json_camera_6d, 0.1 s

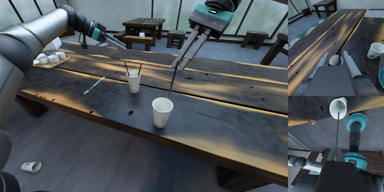R 93 -81 293, -52 81 28, 73 59 -36, 8. L -105 -243 541, 78 23 58, 28 69 -66, 50. Camera 474, 0 -76 -65
{"right": {"position": [0.093, -0.081, 0.293], "rotation": [0.452, -0.019, 0.892, 0.728, 0.586, -0.356], "gripper": 0.008}, "left": {"position": [-0.105, -0.243, 0.541], "rotation": [0.556, -0.683, -0.475, 0.283, 0.692, -0.664], "gripper": 0.050}}

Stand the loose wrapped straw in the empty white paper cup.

{"right": {"position": [0.080, -0.085, 0.295], "rotation": [0.481, 0.097, 0.872, 0.675, 0.594, -0.438], "gripper": 0.009}, "left": {"position": [-0.106, -0.243, 0.541], "rotation": [0.556, -0.682, -0.475, 0.282, 0.692, -0.664], "gripper": 0.050}}
